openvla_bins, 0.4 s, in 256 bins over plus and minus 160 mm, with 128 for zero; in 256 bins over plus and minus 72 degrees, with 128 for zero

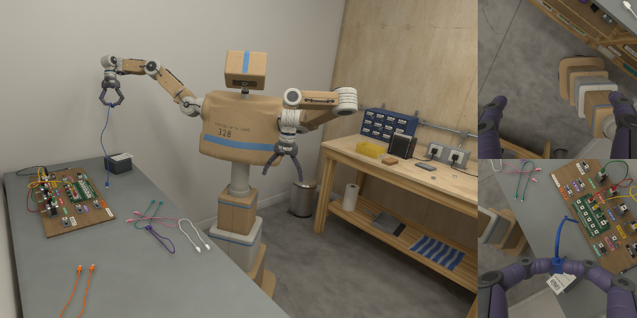R -662 -275 1609, 5 100 1, -99 5 -11, 10, tips 0 -14 130, 0 13 129. L 175 65 1234, -6 92 38, -95 -17 26, 126, tips 0 75 146, 0 -74 147. Base. Camera 814, 6 -92 -38

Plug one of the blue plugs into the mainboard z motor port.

119 190 130 121 110 128 0 128 128 128 128 128 128 128 128 128 128 128 128 255 128 128 128 128 128 128 128 128 128
